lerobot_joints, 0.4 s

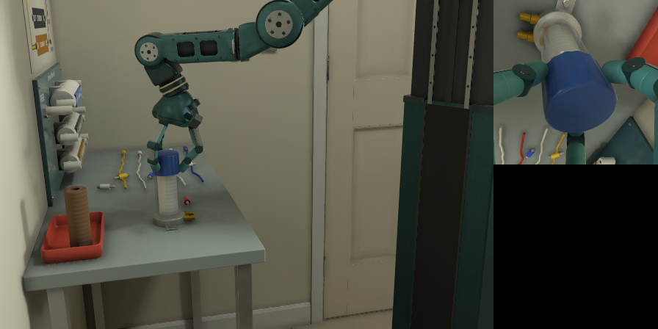R joints 43 41 47 -4 -113 -10, 444 -344 137, 21 -14 -97, 80 -55 25, 54, tips 0 -36 151, 30 17 151, -30 18 152. Torso joints 824. Base. Camera 977 670 440, -57 -77 -27, -80 60 -2
{"j1.pos": 43.2, "j2.pos": 41.0, "j3.pos": 46.7, "j4.pos": -4.2, "j5.pos": -112.8, "j6.pos": -9.6, "grip.pos": 36, "thumb_x.pos": 0.0, "thumb_y.pos": -35.8, "thumb_z.pos": 151.4, "index_x.pos": 29.9, "index_y.pos": 17.3, "index_z.pos": 151.3, "middle_x.pos": -30.4, "middle_y.pos": 17.5, "middle_z.pos": 151.5, "t1.pos": 824.5, "forward.pos": 0.0, "left.pos": 0.0, "turn_left.pos": 0.0}

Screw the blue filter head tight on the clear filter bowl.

{"j1.pos": 44.1, "j2.pos": 40.0, "j3.pos": 48.8, "j4.pos": 16.5, "j5.pos": -107.9, "j6.pos": 42.0, "grip.pos": 26, "thumb_x.pos": 0.0, "thumb_y.pos": -13.0, "thumb_z.pos": 143.0, "index_x.pos": 2.3, "index_y.pos": 1.0, "index_z.pos": 137.6, "middle_x.pos": -2.7, "middle_y.pos": 1.3, "middle_z.pos": 137.9, "t1.pos": 824.6, "forward.pos": 0.1, "left.pos": 0.0, "turn_left.pos": 0.0}
